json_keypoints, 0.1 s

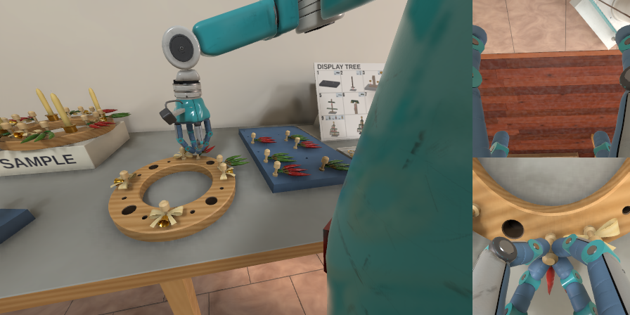R 443 -309 58, 0 -2 -100, 93 -36 1, 8, tips 0 -11 122, 10 0 123, 0 10 123, -11 0 122. L 304 347 339, 0 0 -100, 0 -100 0, 126, tips 0 73 123, 73 0 123, 0 -73 123, -73 0 123. Base. Head -53 29. Camera 132 -72 235, 53 -70 -48, -80 -61 0
{"right": {"points": [442.7, -306.2, 177.9, 429.7, -304.1, 57.8, 455.6, -314.1, 58.0], "thumb": [0.0, -11.3, 122.1], "index": [10.3, 0.0, 122.6], "middle": [0.0, 9.9, 122.8], "ring": [-11.4, 0.0, 122.4]}, "left": {"points": [303.8, 346.6, 458.5, 303.7, 273.5, 338.5, 303.6, 419.6, 338.5], "thumb": [0.0, 72.7, 123.1], "index": [72.8, 0.0, 123.1], "middle": [0.0, -72.8, 123.1], "ring": [-72.8, 0.0, 123.1]}, "base": [0.0, 0.0, 0.000], "head": [-0.921, 0.499]}

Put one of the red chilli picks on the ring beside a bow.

{"right": {"points": [442.6, -306.8, 177.5, 430.2, -305.0, 57.5, 454.8, -314.4, 57.7], "thumb": [0.0, -12.3, 122.1], "index": [11.3, 0.0, 122.6], "middle": [0.0, 10.9, 122.8], "ring": [-12.4, 0.0, 122.4]}, "left": {"points": [303.8, 346.6, 458.5, 303.7, 273.5, 338.5, 303.7, 419.6, 338.5]}}
